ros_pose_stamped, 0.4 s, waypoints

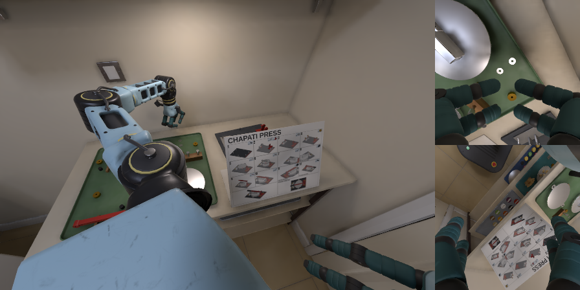R 262 -25 1157, 1 39 -92, -48 81 34, 112, tips 19 -66 131, 19 66 131, -19 66 131, -19 -66 131. L 205 717 951, 0 0 -100, 79 61 0, 15, tips 19 15 109, 19 -15 109, -19 -15 109, -19 15 109. Base. Head 60 46. Camera 91 72 1435, 35 60 -72, 87 -50 0
right_pose: {position: {x: 0.2619, y: -0.0249, z: 1.1572}, orientation: {x: -0.242, y: 0.950, z: 0.192, w: 0.052}}
right_gripper: {position: 0.1117}
right_thumb: {thumb_x: 0.0186, thumb_y: -0.0660, thumb_z: 0.1311}
right_index: {index_x: 0.0186, index_y: 0.0658, index_z: 0.1312}
right_middle: {middle_x: -0.0186, middle_y: 0.0658, middle_z: 0.1312}
right_ring: {ring_x: -0.0186, ring_y: -0.0659, ring_z: 0.1311}
left_pose: {position: {x: 0.2051, y: 0.7167, z: 0.9512}, orientation: {x: 0.443, y: 0.897, z: -0.002, w: 0.000}}
left_gripper: {position: 0.0146}
left_thumb: {thumb_x: 0.0187, thumb_y: 0.0153, thumb_z: 0.1090}
left_index: {index_x: 0.0186, index_y: -0.0155, index_z: 0.1088}
left_middle: {middle_x: -0.0186, middle_y: -0.0155, middle_z: 0.1087}
left_ring: {ring_x: -0.0186, ring_y: 0.0155, ring_z: 0.1088}
base: {forward: 0.0000, left: 0.0000, turn_left: 0.000}
head: {pan: 1.047, tilt: 0.798}

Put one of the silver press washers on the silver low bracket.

right_pose: {position: {x: 0.2630, y: -0.0251, z: 1.1569}, orientation: {x: -0.241, y: 0.950, z: 0.192, w: 0.051}}
right_thumb: {thumb_x: 0.0186, thumb_y: -0.0658, thumb_z: 0.1312}
right_index: {index_x: 0.0186, index_y: 0.0657, index_z: 0.1312}
right_middle: {middle_x: -0.0186, middle_y: 0.0657, middle_z: 0.1312}
right_ring: {ring_x: -0.0186, ring_y: -0.0657, ring_z: 0.1312}
left_pose: {position: {x: 0.2219, y: 0.7151, z: 0.8482}, orientation: {x: 0.443, y: 0.897, z: 0.000, w: 0.000}}
left_gripper: {position: 0.0147}
left_thumb: {thumb_x: 0.0187, thumb_y: 0.0151, thumb_z: 0.1092}
left_index: {index_x: 0.0186, index_y: -0.0159, index_z: 0.1089}
left_middle: {middle_x: -0.0186, middle_y: -0.0159, middle_z: 0.1089}
left_ring: {ring_x: -0.0186, ring_y: 0.0157, ring_z: 0.1090}
base: {forward: 0.0001, left: 0.0000, turn_left: 0.000}
